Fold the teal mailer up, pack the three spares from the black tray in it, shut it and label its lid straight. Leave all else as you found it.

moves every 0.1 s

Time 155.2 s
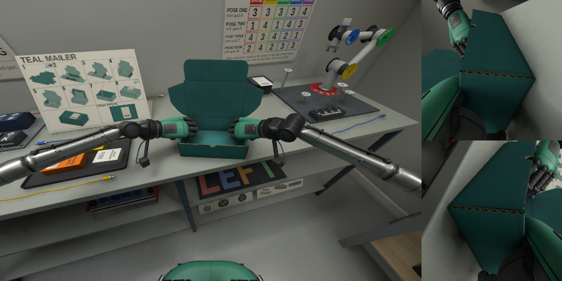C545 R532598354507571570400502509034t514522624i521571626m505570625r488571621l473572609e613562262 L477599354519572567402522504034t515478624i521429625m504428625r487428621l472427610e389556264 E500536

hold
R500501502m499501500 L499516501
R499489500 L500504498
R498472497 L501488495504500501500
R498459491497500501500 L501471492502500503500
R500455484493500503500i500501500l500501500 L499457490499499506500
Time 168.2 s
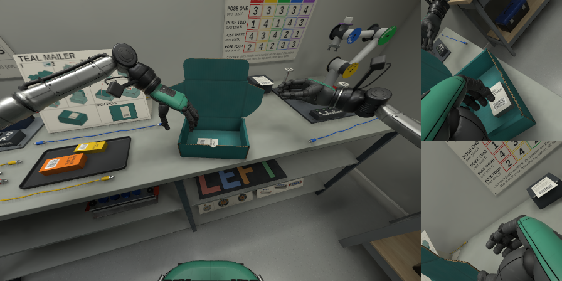C546 R563556362402517504505501600035t514522624i521572626m504571625r488572621l472574609e620557252 L473575336500600501400500506063t515492625i521415625m504414625r487415622l473416611e399540278 E500536

L446500495500497500500t500497500i500501500m500502500e473499474
L446501495499492500500t500495500i500503500m500503500e474500472
L447500496499488501500t499503500i500498500m501500500e475498470
L452501498499484501500e478497470
L459501499500482500500m500499500e481496471
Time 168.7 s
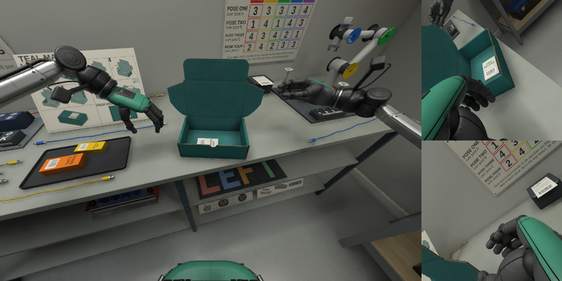C546 R563556362402517504505501600035t514522624i521572626m504571625r488572621l472574609e620557252 L446576335500600500401500486059t515490625i521416625m505416625r487415622l473417611e385539263 E500536

L465501500500481500500
L470502500500481500500
L473502501500481500500
R500500500 L475502501500481500500
L477501501500481500500
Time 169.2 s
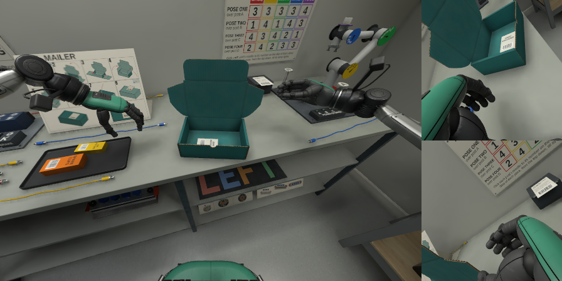C546 R563556362402517504505501600035t514522624i521572626m504571625r488572621l472574609e620557252 L431577335500600500412500453060t515491625i521416625m504416625r487415622l473417611e378538250 E500536

L478501501500481500500
L478501501500481500500
L479502501500482500500
L479502501500482500500
L479502501500481500500
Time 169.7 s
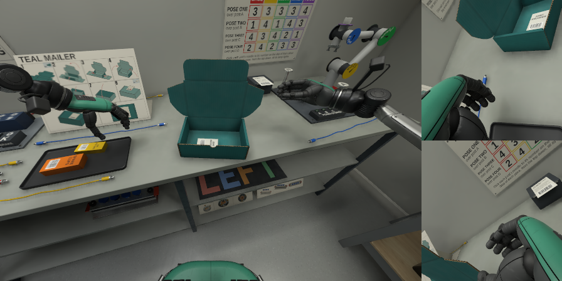C546 R563556362402517504505501600035t514522624i521572626m504571625r488572621l472574609e620557252 L420578336500600500432500426060t515491625i521416625m504416625r487415622l473417611e375536241 E500536

L479501501500481500500
L479501501500481500500
L479502501500481500500
L478502501500481500500
L478501501500482501500
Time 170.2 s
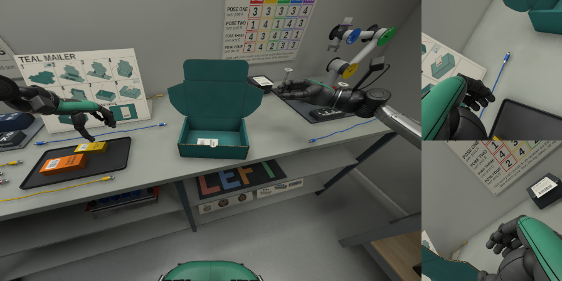C546 R563556362402517504505501600035t514522624i521572626m504571625r488572621l472574609e620557252 L408579336500600500461500408060t515491625i521416625m504416625r487415622l473417611e374535235 E500536

L479501501500482501500
L480501501500481500500
L479502501500481500500
L478502501500481500500
L478502501500481500500
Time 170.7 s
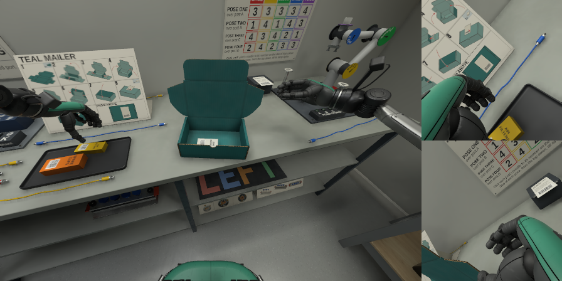C546 R563556362402517504505501600035t514522624i521572626m504571625r488572621l472574609e620557252 L397580337500600500495500400060t515491625i521416625m504416625r487415622l473417611e373534231 E500536

L479501501500481500500
L480501501500483501500
L487501501500489501500
hold
hold
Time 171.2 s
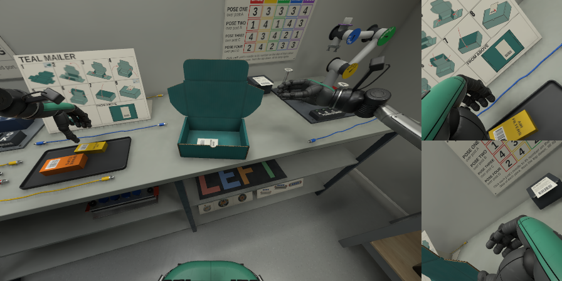C546 R563556362402517504505501600035t514522624i521572626m504571625r488572621l472574609e620557252 L391581337500600500515500401060t515491625i521416625m504416625r487415622l473417611e373534230 E500536

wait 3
L500499499
hold
hold
L501500499
hold
L500503500
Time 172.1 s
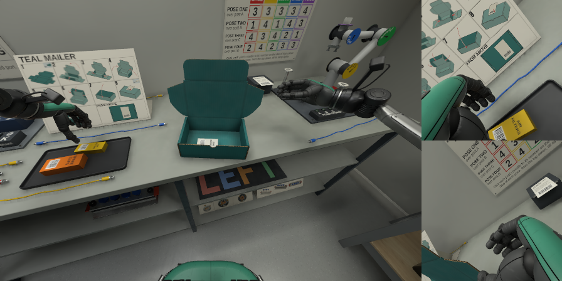C546 R563556362402517504505501600035t514522624i521572626m504571625r488572621l472574609e620557252 L391581337500600500515500401060t515491625i521416625m504416625r487415622l473417611e373534230 E500536

L500515499
L501529498
L501533498
L501530499500501499500
L501524500
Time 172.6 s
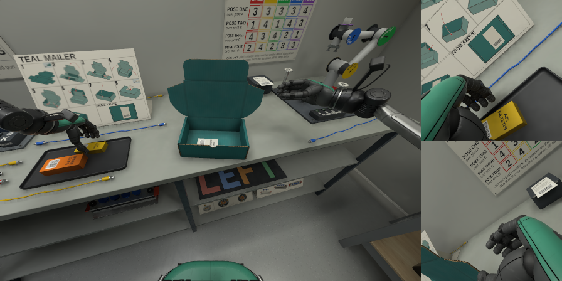C546 R563556362402517504505501600035t514522624i521572626m504571625r488572621l472574609e620557252 L391595336500600500514500401060t515491625i521416625m504416625r487415622l473417611e373535230 E500536

L501520500500500500500
L500511500
L500504499
hold
Lt500498500i500503500m500503501r500503500l499495498
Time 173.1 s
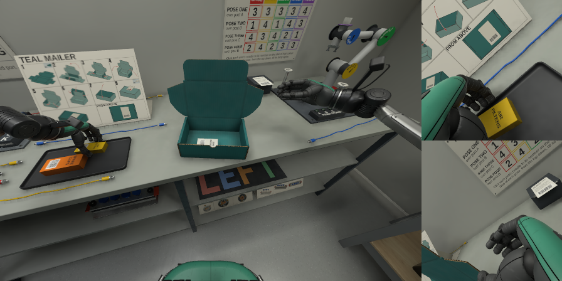C546 R563556362402517504505501600035t514522624i521572626m504571625r488572621l472574609e620557252 L391598337500600501514501401060t515491625i521416625m504416625r487416622l473417611e373536231 E500536

Lt500496499i500505500m500505500r500505500l499497498
Lt500496500r500505500l499498499
Lt500496500i501500500m500505500r500505500l499498499
Lt500496500i500499500m500500501r500505500l499497498
Lt500496500r500505500l499497498
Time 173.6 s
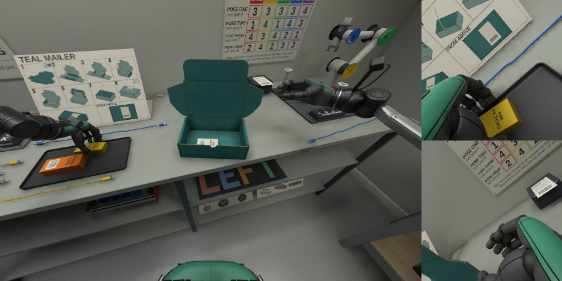C546 R563556362402517504505501600035t514522624i521572626m504571625r488572621l472574609e620557252 L391598337500600501514501401052t515485624i521417625m504417625r487424622l473418611e373536231 E500536

Lt500496500r500505500l499492498
Lt500496500r500505500
Lt500496500m500501500r500505500
Lt500496500r500505500
Lt500499500i500501500r500494500
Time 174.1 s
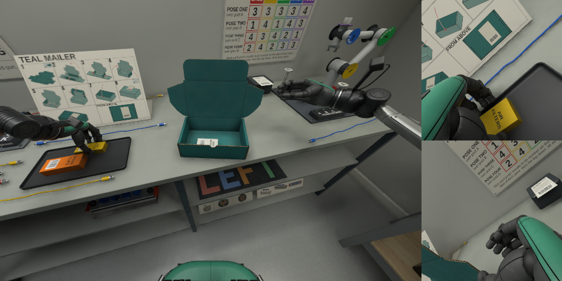C546 R563556362402517504505501600035t514522624i521572626m504571625r488572621l472574609e620557252 L391598337500600501514501401049t515480625i521417625m504416625r487429622l472410609e373536231 E500536

Lt500492499i500505500m500503500
Lt501486497i500508500m500505500
Lt501485496i500510499m500506499
Lt501488497i500511499m500506499r500503499
Lt500491498m500506499
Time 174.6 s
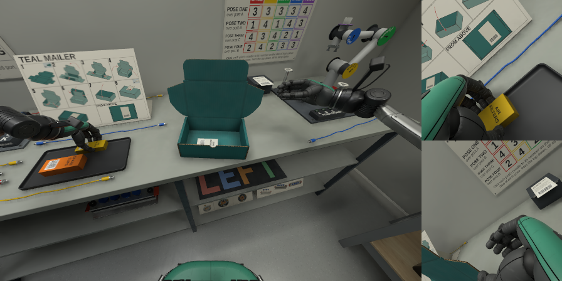C546 R563556362402517504505501600035t514522624i521572626m504571625r488572621l472574609e620557252 L391598337500600501514501401037t516471623i521420625m504419625r487423621l472410609e373536231 E500536

L500499499
L503482499499503500500t501490498i500510499m500506500
L508466499499507500500t501488497
L514466499500513500500t501487497i500510499m500503500
L519480498500517500500
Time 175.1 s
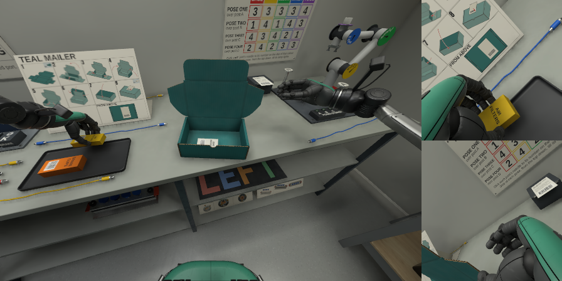C546 R563556362402517504505501600035t514522624i521572626m504571625r488572621l472574609e620557252 L395587336500600500501500400035t516473624i521422625m504423625r487424621l472410609e373535230 E500536

L522490499500519500500
L522494499500519500500
L522495499500519500500
L522495498500520500500
L522496498500520499500
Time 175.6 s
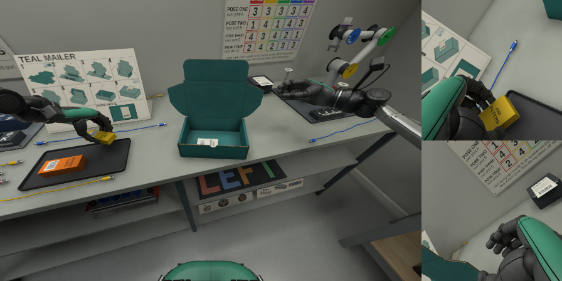C546 R563556362402517504505501600035t514522624i521572626m504571625r488572621l472574609e620557252 L407584336499600500466500406035t516473624i521422625m504423625r487424621l472410609e374535232 E500536

L522496499500519499500
L521496499500519500500
L522496499500519500500
L522496499500519500500e502500513
L522496498499519500500
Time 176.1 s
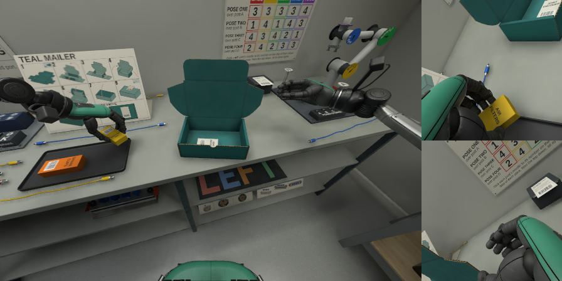C546 R563556362402517504505501600035t514522624i521572626m504571625r488572621l472574609e620557252 L418582335500600500436500423035t516473624i521422625m504423625r487424621l472410609e375536238 E500536

L521495499500519500500
L522496498500519500500
L522496499500520500500
L522496499500520500500
L523496499500519500500
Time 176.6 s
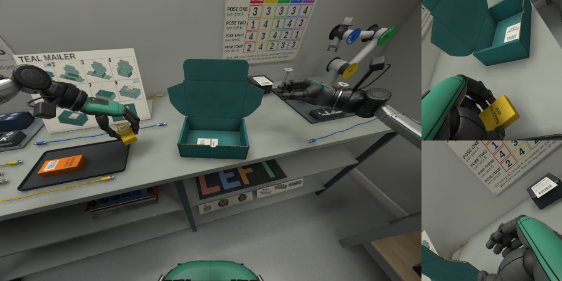C546 R563556362402517504505501600035t514522624i521572626m504571625r488572621l472574609e620557252 L430580334500600500413500450035t516473624i521422625m504423625r487424621l472410609e377538246 E500536

L523495499500519500500
L525495499500519500500
L527496500500519500500e511501523
L531496500499519500500e514500527
L535496502500519500500e517501529
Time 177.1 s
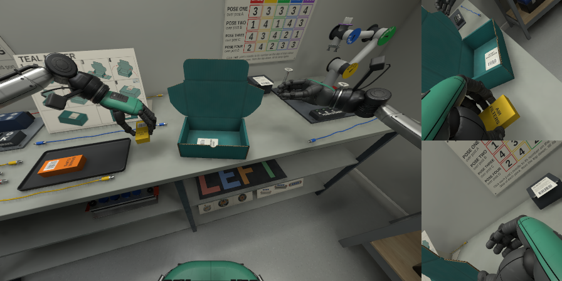C546 R563556362402517504505501600035t514522624i521572626m504571625r488572621l472574609e620557252 L444578334500600500401500483035t516473624i521422625m504423625r487424621l472410609e382539258 E500536

L543497503500518500500t501486496e521502532
L550496505500516500500e526502535
L553498507500512500500e529502535
L554498510500507500500e531501532
L554499511500503500500e532500529
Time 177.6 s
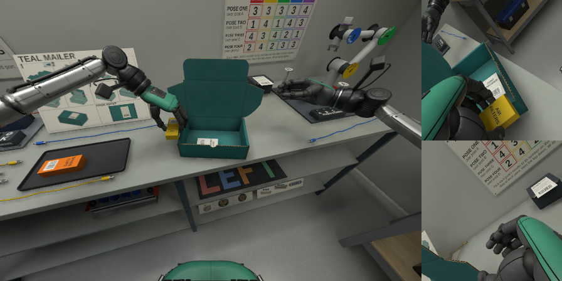C546 R563556362402517504505501600035t514522624i521572626m504571625r488572621l472574609e620557252 L471577338499600499400499505035t516473624i521422625m504423625r487424621l472410609e396540275 E500536

L555500511e533499527
L555501511501500499500e535499525
L555500512e537498523
L554499512
L554501511
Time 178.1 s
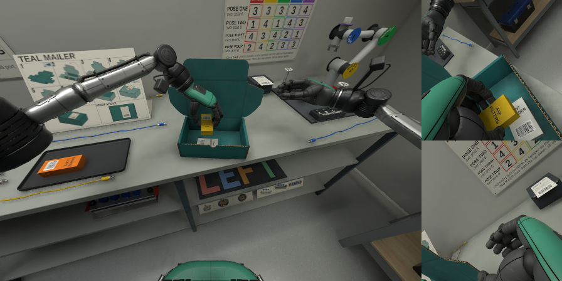C546 R563556362402517504505501600035t514522624i521572626m504571625r488572621l472574609e620557252 L499577344500600499400500506035t516473624i521422625m504423625r487424621l472410609e416539289 E500536

L554499512
L551499511
L533499507
hold
hold
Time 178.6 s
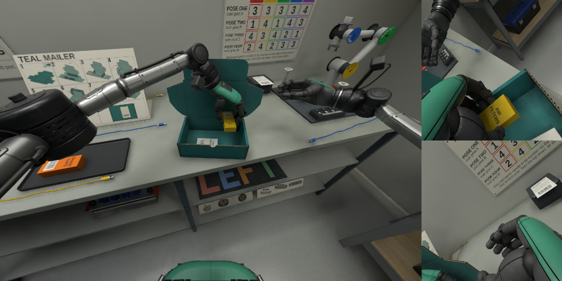C546 R563556362402517504505501600035t514522624i521572626m504571625r488572621l472574609e620557252 L516577348500600500400500505035t516473624i521422625m504423625r487424621l472410609e433538294 E500536

hold
hold
hold
L500500501
hold
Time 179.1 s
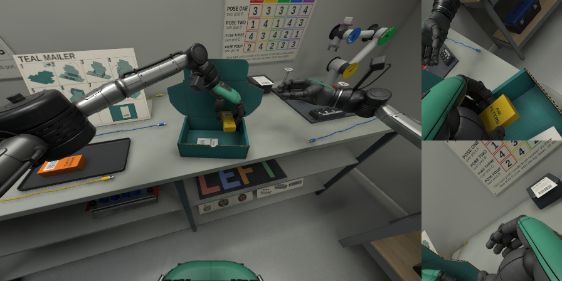C546 R563556362402517504505501600035t514522624i521572626m504571625r488572621l472574609e620557252 L516578348500600500400500505035t516473624i521422625m504423625r487424621l472410609e433539294 E500536

hold
hold
L500516500e500504500
L500533500e500512499
L499542500e500518499
L499539500500501500500e501518498
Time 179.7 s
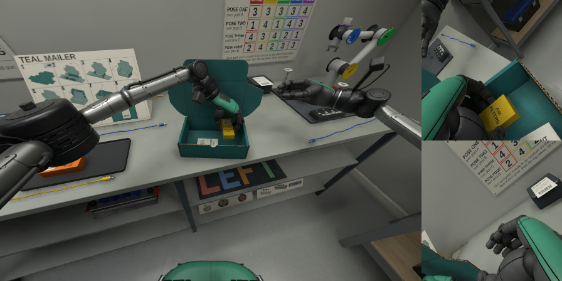C546 R563556362402517504505501600035t514522624i521572626m504571625r488572621l472574609e620557252 L516589348500600500400500505035t516473624i521422625m504423625r487424621l472410609e433543294 E500536

L499531500
L500520500t501489497i499508499r500501500
L500510499t500496499i500503500m500501500
Lt500501500i500499500m500499500r500499500
L500500500t500501500m500498500r500498500l500499499
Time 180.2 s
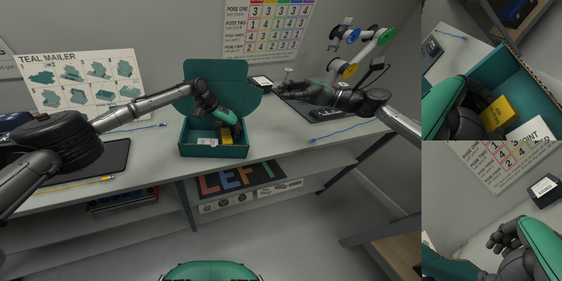C546 R563556362402517504505501600035t514522624i521572626m504571625r488572621l472574609e620557252 L516598348500600500400500506037t515474624i521421626m504422625r487424621l472410609e434547293 E500536

Lt500501500i500498500m500498500r500497500l500498499
Lt500502500i500498500m500497500r500497500l500496499
Lt500503500i500497500
Li500499500m501500500r500499500l500498499
L500496499t500505500i500501500m500502500l500501500
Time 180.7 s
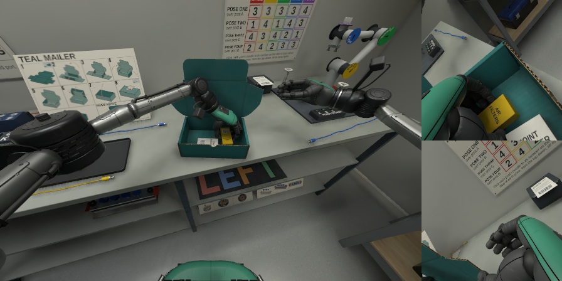C546 R563556362402517504505501600035t514522624i521572626m504571625r488572621l472574609e620557252 L516598348500600500400500506043t515477624i521418625m504419625r487421621l472407608e434548293 E500536

L500477499i500503500l500503501
L499457500t500507501i500501500m500499500r500498500l500501501
L494447497t500512501i500495500m500493500r500493500l500495498e492475502
L487452492t500514500i500491500m500490500r500490500l500493497e484477499
L472469486t500510500l500495498e468487493
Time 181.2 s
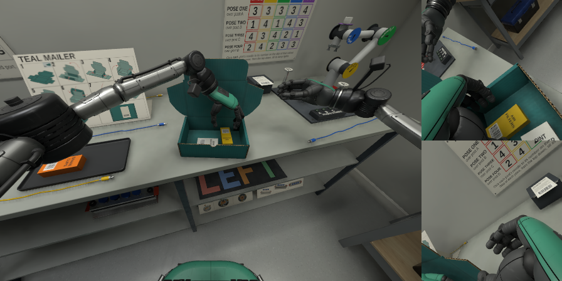C546 R563556362402517504505501600035t514522624i521572626m504571625r488572621l472574609e620557252 L513579347500600500400500506061t515490625i521414626m504414625r487414621l472405607e430539294 E500536

L458486479l500500501e455497486
L450497476e449503480
L449499475l500504502e451503476
L450501474l500503501e454503473
L451500474e457502470
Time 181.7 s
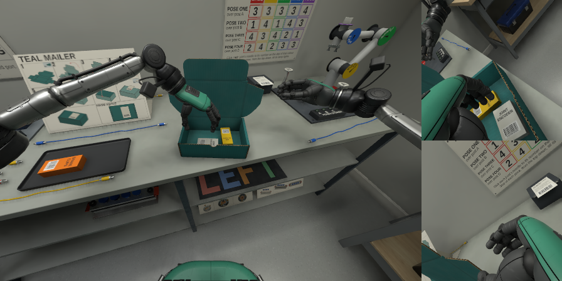C546 R563556362402517504505501600035t514522624i521572626m504571625r488572621l472574609e620557252 L490575335500600501400500506070t515496625i521411626m504411625r487411621l472407608e406539283 E500536

L450501474e460501468
L449500475
L449500476l500501500
L449500476499498500500
L449500478499495500500l500500501
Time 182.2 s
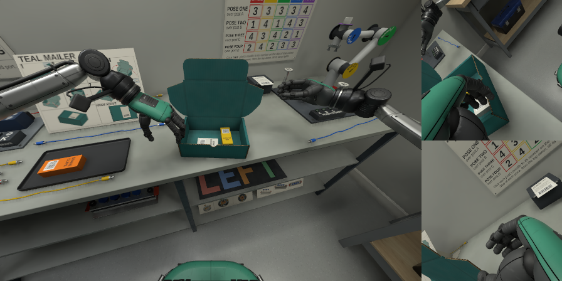C546 R563556362402517504504501600035t514522624i521572626m504571625r488572621l472574609e620557252 L464575322500600501400500505070t515496625i521411626m504411625r487411621l473409608e386539264 E500536

L449501481499491500500l500499500
L450501485499486501500
L455502489499484501500
L472500494499489500500
hold
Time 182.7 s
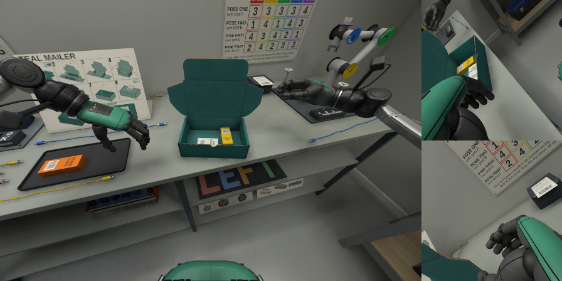C546 R563556362402517504505501600035t514522624i521572626m504571625r488572621l472574609e620557252 L441575315500600500401500484070t515496625i521411626m504411625r487411621l472408608e376537243 E500536

hold
L501501501500500501500
hold
hold
hold
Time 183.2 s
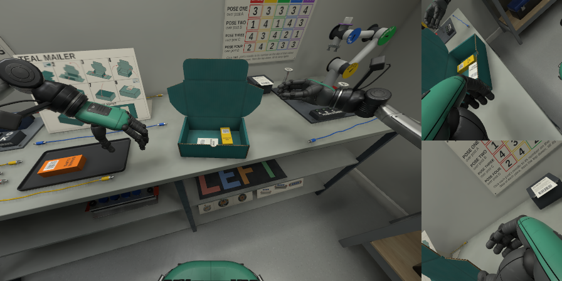C546 R563556362402517504505501600035t514522624i521572626m504571625r488572621l472574609e620557252 L441576315500600500401500483070t515496625i521411626m504411625r487411621l472408608e376537243 E500536

hold
L487500499500492500500
L474500498500485500500
L468500498500481500500
L471501499500481500500
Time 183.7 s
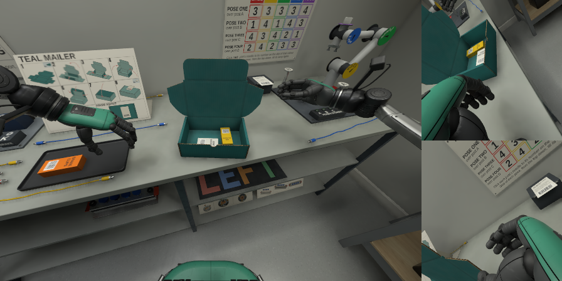C546 R563556362402517504505501600035t514522624i521572626m504571625r488572621l472574609e620557252 L431576315500600500407500463070t515495625i521411626m504411625r487410621l472408608e374535235 E500536

L473501500500480500500
L475501501500480500500
L475501501500481500500
L475501501500481500500
L475501501500481500500
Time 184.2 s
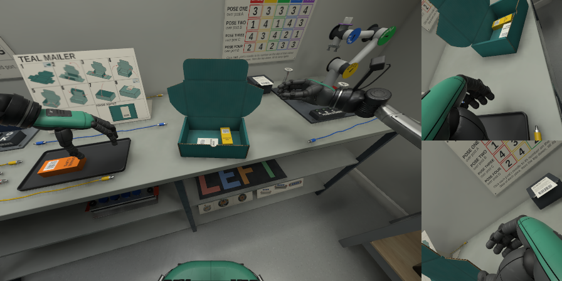C546 R563556362402517504505501600035t514522624i521572626m504571625r488572621l472574609e620557252 L418577315500600500426500433070t515495625i521411626m504411625r487410621l472408608e373532223 E500536

L476501502500481500500e500498484
L476501502500481500500e500500484
L476501501500481500500
L475501501500481500500
L475502501500481501500
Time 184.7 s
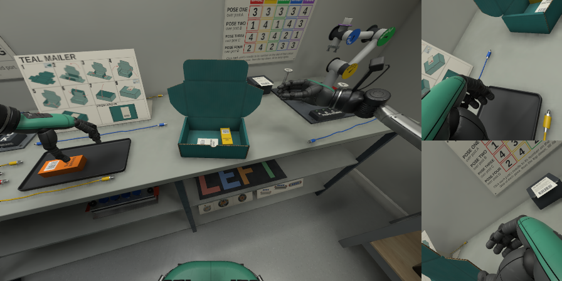C546 R563556362402517504505501600035t514522624i521572626m504571625r488572621l472574609e620557252 L405578316501600499453500412070t515495625i521411626m504411625r487410621l472408608e373531215 E500536

L475500502501481501500
L476501502500481500500
L476501501500481500500
L475501501500481500500
L475500501500481501500
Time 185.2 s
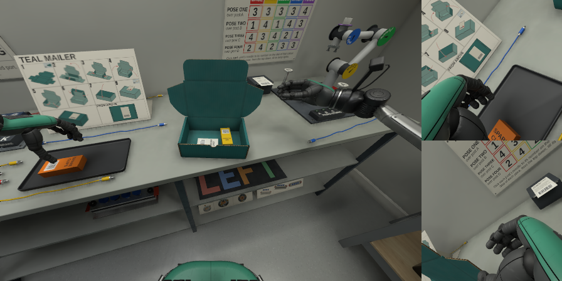C546 R563556362402517504505501600035t514522624i521572626m504571625r488572621l472574609e620557252 L392578317501600500486500401070t515495625i521411626m504411625r487410621l472408608e374529210 E500536

L475501501500481501500
L476501501500481500500
L476501502500481500500
L476501502500481501500
L477501501500482501500
